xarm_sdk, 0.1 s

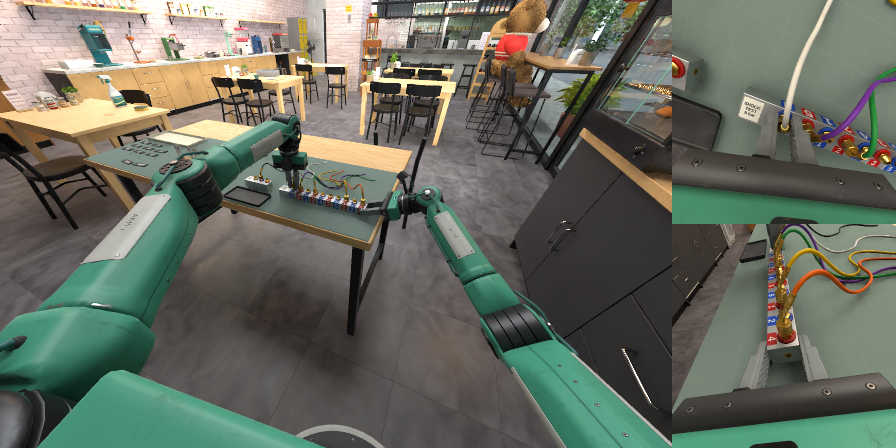R 768 90 20, 11 92 -38, 99 -12 0, 35. L 808 368 50, -1 0 -100, 10 -99 0, 15. Camera 139 24 472, 74 20 -64, 26 -97 0
right.set_servo_cartesian([767.7, 89.6, 20.2, -179.3, -67.6, 82.4])
right.set_gripper_position(269)
left.set_servo_cartesian([807.7, 368.4, 49.7, -179.9, 0.3, 5.8])
left.set_gripper_position(115)

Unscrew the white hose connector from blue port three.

right.set_servo_cartesian([767.6, 89.5, 19.9, -179.2, -67.6, 82.4])
right.set_gripper_position(189)
left.set_servo_cartesian([807.6, 369.0, 50.1, -179.9, 0.1, 32.8])
left.set_gripper_position(63)
